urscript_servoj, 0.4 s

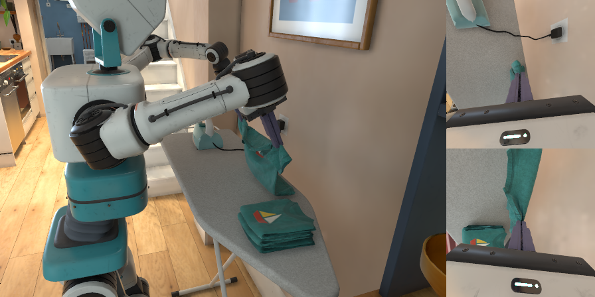R joints 113 18 -99 97 -93 80 -16, 528 -31 1081, 42 1 -91, 90 8 42, 2. L joints 119 53 -107 110 88 -77 -35, 524 246 1078, 41 1 -91, 91 -3 41, 3. Torso joints 388. Base. Camera 85 -860 1434, 29 88 -38, 95 -30 2
servoj([1.9706, 0.3217, -1.7231, 1.6888, -1.6248, 1.4029, -0.2767]) # right
rq_move(251) # right
servoj([2.0840, 0.9253, -1.8750, 1.9226, 1.5404, -1.3416, -0.6124]) # left
rq_move(249) # left
set_torso([0.388])
set_base([0.000, 0.000, 0.0000])

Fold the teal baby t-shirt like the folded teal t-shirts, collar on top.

servoj([1.9426, 0.3454, -1.7444, 1.8266, -1.6511, 1.3924, -0.1954]) # right
rq_move(255) # right
servoj([2.0561, 0.9786, -1.8932, 2.0447, 1.5146, -1.3433, -0.5814]) # left
rq_move(253) # left
set_base([0.000, 0.000, -0.0005])
